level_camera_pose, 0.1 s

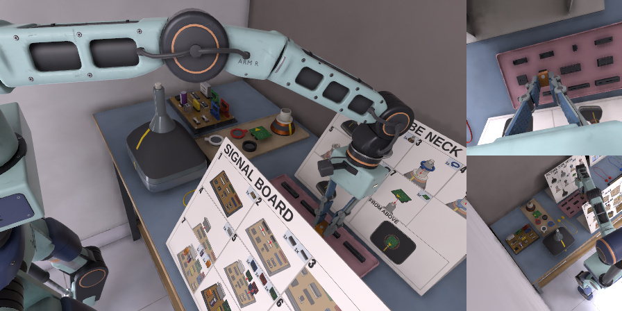R 244 547 427, -15 98 -9, -57 -1 82, 20. Base. Camera 624, 4 64 76, 100 -6 0
R561637357485598491443499582020 B500500500

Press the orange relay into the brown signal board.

R557630363485599491429496570010
